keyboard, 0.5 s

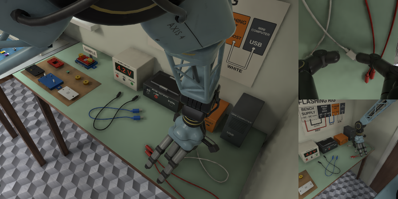R 132 645 397, -4 100 -4, -79 -6 -61, 31, tips 0 -29 159, 30 125 157, 0 25 160, -30 124 157. Camera 676, 2 69 72, 100 -3 0

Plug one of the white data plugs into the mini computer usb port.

> a1 f1 w2 x1 thumb 0 1 -1
